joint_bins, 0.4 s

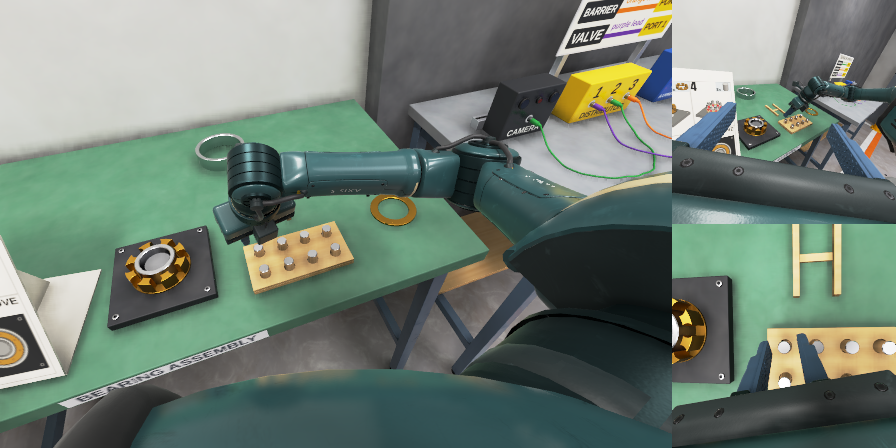R joints 61 35 -72 111 -135 90 68, 485 -112 68, 41 1 -91, 2 -100 0, 32. L joints -24 36 62 131 130 -78 139, 288 316 309, 56 -83 -7, -83 -56 3, 110. Torso joints 430. Base. Head -31 48. Camera 97 -42 497, 57 -35 -74, -52 -85 0

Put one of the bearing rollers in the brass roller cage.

125 129 126 127 125 124 128 73 128 128 128 128 128 128 128 255 128 128 128 128 128 128
